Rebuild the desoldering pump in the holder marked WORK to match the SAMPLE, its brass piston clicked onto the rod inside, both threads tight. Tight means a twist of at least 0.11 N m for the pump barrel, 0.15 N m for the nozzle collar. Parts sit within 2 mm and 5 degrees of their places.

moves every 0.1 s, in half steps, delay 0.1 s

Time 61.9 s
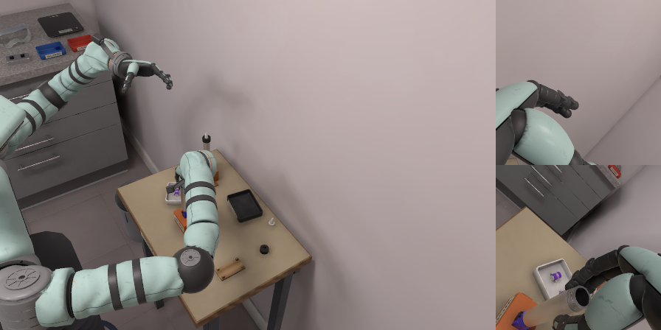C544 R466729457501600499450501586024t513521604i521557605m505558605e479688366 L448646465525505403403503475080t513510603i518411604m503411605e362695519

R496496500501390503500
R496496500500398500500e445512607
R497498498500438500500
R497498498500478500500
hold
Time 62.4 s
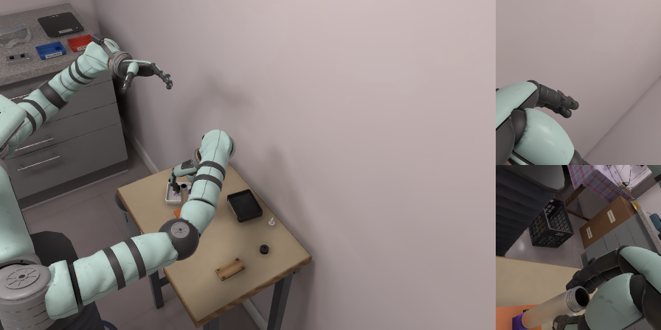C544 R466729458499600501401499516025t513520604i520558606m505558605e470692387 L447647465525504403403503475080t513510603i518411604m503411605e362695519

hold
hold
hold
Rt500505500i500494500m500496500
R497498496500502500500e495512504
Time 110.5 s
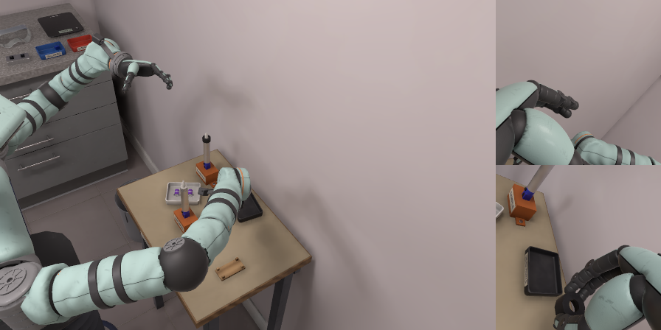C544 R504722443501600500525500597020t513522604i520554605m505556605e478662352 L448646465525504403403503475080t513510603i518411604m503411605e362696519

R444446519499462502500e497494514
R432466524499462502500
R423486528501464503500
R418494528502466501500
R416496527500466500500
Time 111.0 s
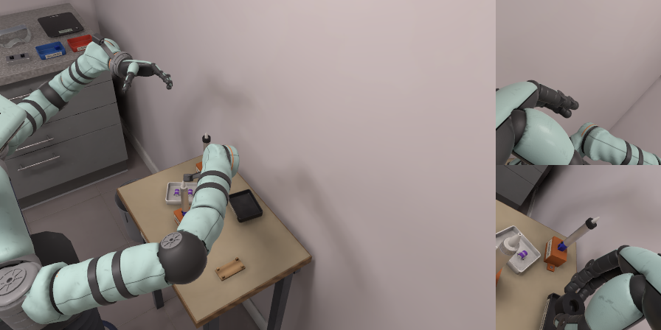C544 R483713451500600500487500599020t513522604i520554605m505556605e477661356 L448646465525504403403503475080t513510603i518411604m503411605e362696519

R418496528499464502500
R424500526499466502500e496508541
R444508519502476501500
R464514512502486501500
R483510502
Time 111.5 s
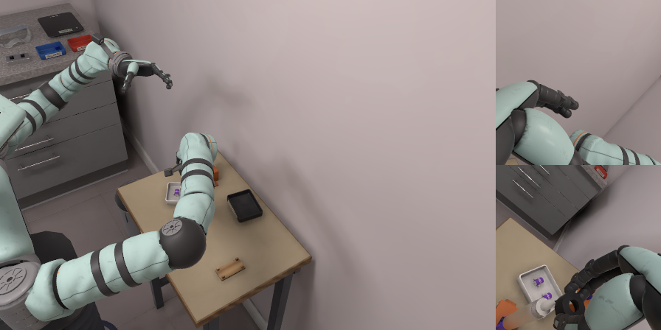C544 R466715457500600500462500592020t513522604i520554605m505556605e476663364 L447646465525504403403503475080t513510603i518411604m503411605e362696519

R495502497500498500500
hold
hold
Rt500512497
hold
hold
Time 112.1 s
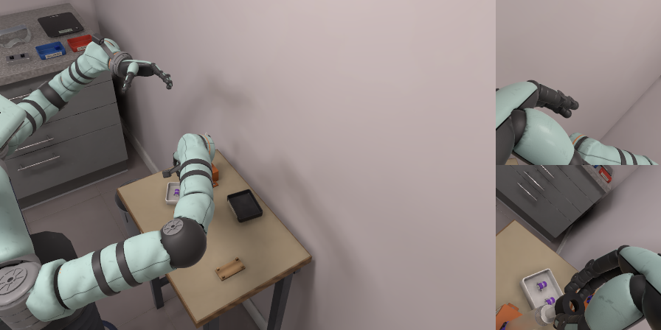C544 R466715457500600500461500592020t513522604i520554605m505556605e476663364 L448646465525504403403503475080t513510603i518411604m503411605e362696519

R501496498
hold
R499498497
hold
hold
R496504495
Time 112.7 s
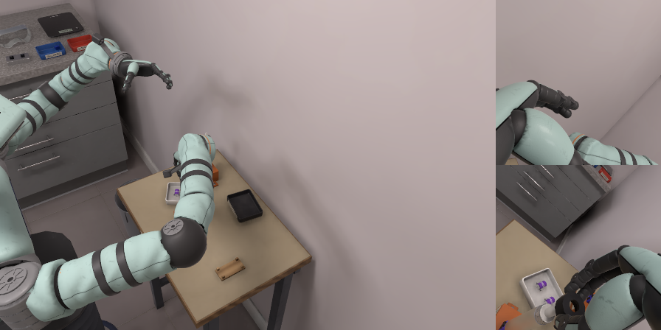C544 R466715457500600500461500592020t512522604i520554605m505556605e476664364 L448646465525504403403503475080t513510603i518411604m503411605e362696519

R493512496
R493518496
R497518496
R499516497
R499516497
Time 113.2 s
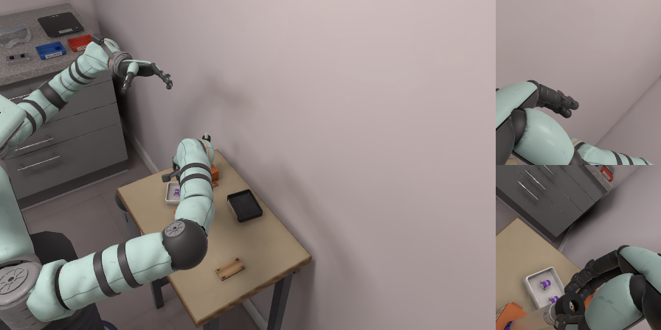C544 R465720457500600500461500592020t512522604i520554605m505556605e477666364 L448646465525504403403503475080t513510603i518411604m503411605e362696519

R497512498
R497508498500498500500
R499504497500484500500
R499502497502470501500
R499502497502466501500
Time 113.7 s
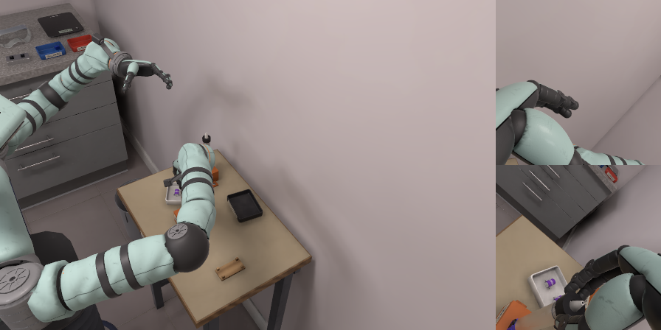C544 R465723457500600500456500590020t512522604i520554605m505556605e478669365 L447646465525504403403503475080t513510603i518411604m503411605e362696519

R499502497500464500500
R499504497500464500500
R499504497500466500500
R499502497498478499500
R499502497
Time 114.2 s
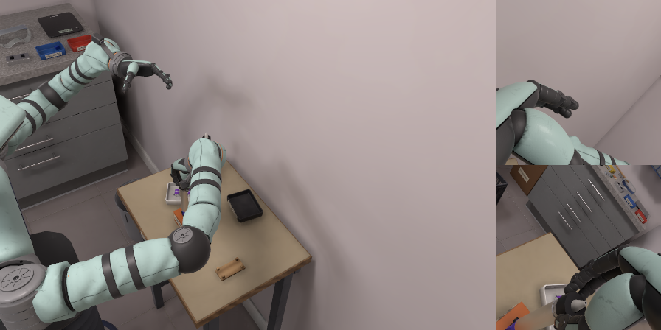C544 R465724457499600501428499569020t513522604i520554605m505556605e477677370 L447646465525504403403503475080t513510603i518411604m503411605e362696519

hold
hold
R499500497
R499498497e500512504
R498498499e501518503
